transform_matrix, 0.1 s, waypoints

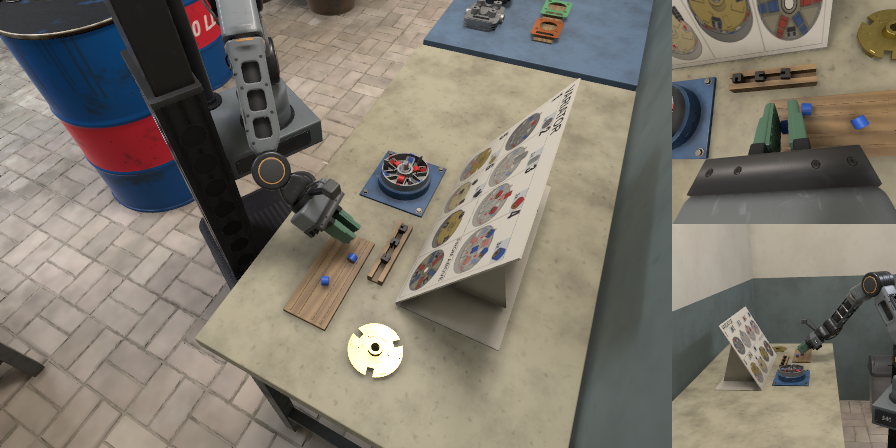R -6 -537 60, 45 -67 -59, -83 -55 0, 13. Base. Camera -248 -947 706, 28 54 -79, 85 -53 -5
matrix: 0.325 -0.832 0.449 -0.006 -0.493 -0.555 -0.670 -0.537 0.807 -0.004 -0.591 0.060; gripper: 0.013
base: 0.000 0.000 0.000

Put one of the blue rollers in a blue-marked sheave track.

matrix: 0.406 -0.728 0.552 0.049 -0.437 -0.686 -0.582 -0.507 0.802 -0.005 -0.597 0.100; gripper: 0.000
